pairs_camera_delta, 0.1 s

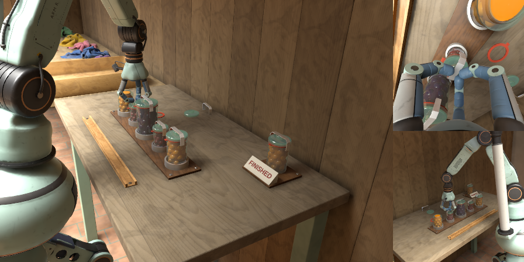R -217 -105 1180, -2 91 42, 86 -20 47, 9, tips 0 -17 130, 6 7 130, -9 7 130. Base. Camera 491, 2 -91 -42

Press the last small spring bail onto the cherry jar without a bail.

position x=+0 y=+0 z=+0 rotation rx=-0.1 ry=+0.1 rz=-0.2 grip=+24 thumb thumb_x=+0 thumb_y=-7 thumb_z=+3 index index_x=+16 index_y=+6 index_z=+2 middle middle_x=-13 middle_y=+6 middle_z=+2
